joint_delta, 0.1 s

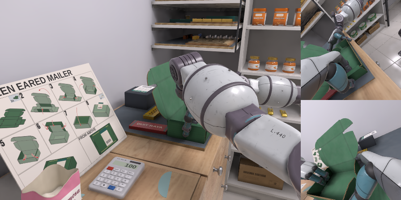R joints 23 32 -19 106 74 -38 28, 634 -81 43, -1 90 -44, 100 1 0, 119, tips 21 -31 142, 30 147 143, 6 146 144. L joints 53 38 -42 106 67 -79 -47, 629 114 46, 14 13 -98, -1 99 13, 8, tips 21 -45 151, 30 -73 153, 6 -74 153. Torso joints 512. Base. Camera 404 890 422, 41 -86 -31, -90 -43 1

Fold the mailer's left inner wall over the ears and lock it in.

R501500499500500499499499t500500500i500498501m500500500 L510494486502478484517492t502478492i500511496m500506497 B500500500
